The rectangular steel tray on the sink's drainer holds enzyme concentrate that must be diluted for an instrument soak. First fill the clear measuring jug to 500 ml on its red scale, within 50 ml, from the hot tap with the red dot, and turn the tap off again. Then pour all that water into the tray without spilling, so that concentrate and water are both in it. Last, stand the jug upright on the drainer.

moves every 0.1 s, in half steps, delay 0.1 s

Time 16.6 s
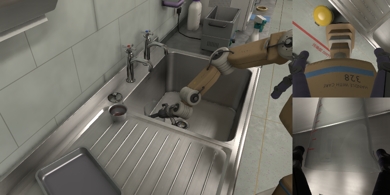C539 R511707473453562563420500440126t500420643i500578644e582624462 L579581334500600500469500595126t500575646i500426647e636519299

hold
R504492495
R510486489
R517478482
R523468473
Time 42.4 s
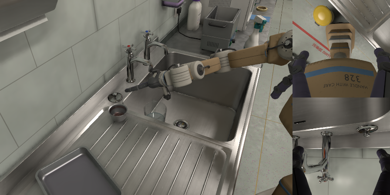C539 R495647453439553559430498429126t500419642i500579643e581625462 L579581334500600500469500595126t500575646i500426647e636519299

R522588515504496499500
R521592525
R526588529501496502500
R534584526501490502500
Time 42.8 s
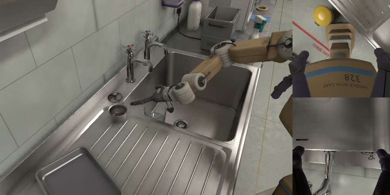C539 R499667457437550559431500427126t500419642i500579643e582619467 L579581334500600500469500595126t500575646i500426647e636519299

R544576524501484502500e502472518
R555568522501478502500e509486513
R565564522502472503500e511496510
R567558523503468505500e515508505
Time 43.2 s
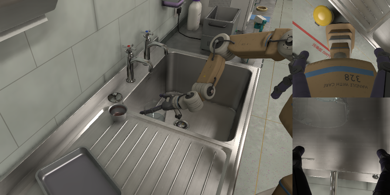C539 R508684462429548551442500419126t500419642i500579643e582613471 L579581334500600500469500595126t500575646i500426647e636519299

R570560523503464505500
R569558522503464505500
R563550519503468505500
R554544517502474506500
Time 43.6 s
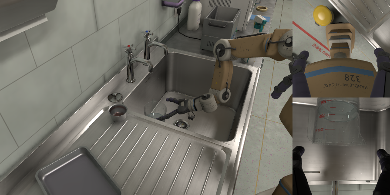C539 R522697467416545531466501406126t500419642i500579643e587616472 L579581334500600500469500595126t500575646i500426647e636519299

R541532511501480504500
R528520506501486502500
R514508503501494502500
hold
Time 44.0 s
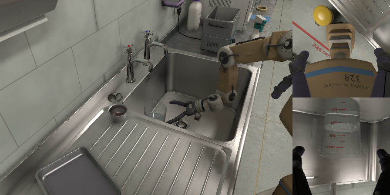C539 R529704470412543519479500402126t500419642i500579643e592622471 L579581334500600500469500595126t500575646i500426647e636519299

hold
R497498499t500504502i500498501
R491502501t500505503i500497502
R482506502500502500500t500505503
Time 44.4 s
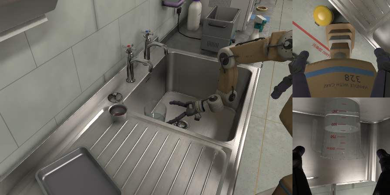C539 R529705470411542519479500402126t500421643i500579643e592623470 L579581334500600500469500595126t500575646i500426647e636519299

R474512505i500497502
R467516507500502500500i500496501
R462518508500504500500t500512504i500480506
R462516508t500504501i500493502
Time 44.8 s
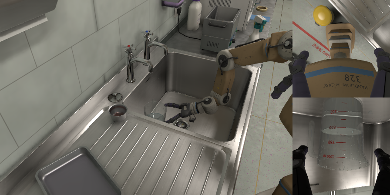C539 R522708471411542520478500403126t500425646i500574646e591625468 L579581334500600500469500595126t500575646i500426647e636519299

R461518506502504499500t500498499i500503500
R465514509i500509498
R471512507499504498500i500507498
R481508503i500502499
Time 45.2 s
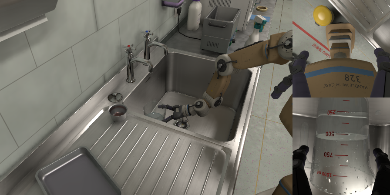C539 R513713473412542523475501403126t500426646i500575646e589629464 L579581334500600500469500595126t500575646i500426647e636519299

R489504502
Ri500499500
R500496500
Ri500498501
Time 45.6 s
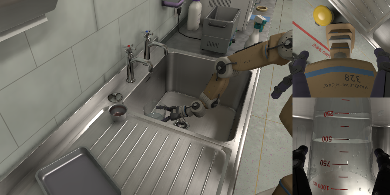C539 R511714474413543523474500403126t500425646i500575646e588631461 L579581334500600500469500595126t500575646i500426647e636519299

Rt500506501i500501500
hold
Rt500505500
Rt500503500
